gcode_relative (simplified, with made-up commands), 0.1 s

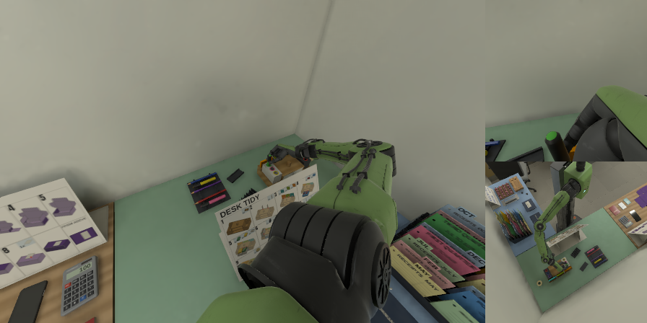R 377 -583 140, 39 66 -65, 86 -51 0, 5, tips 15 33 125, 16 60 126, 6 45 62, -10 43 56. Base. Head -49 46. Camera 103 -60 720, 46 -52 -72, -75 -66 0

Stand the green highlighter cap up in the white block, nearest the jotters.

G91 G1 X0.0 Y0.0 Z0.0 A0.0 B0.0 C0.0 S0.0
M100 (thumb) 0.2 -4.8 1.2
M100 (index) -0.2 3.6 1.2
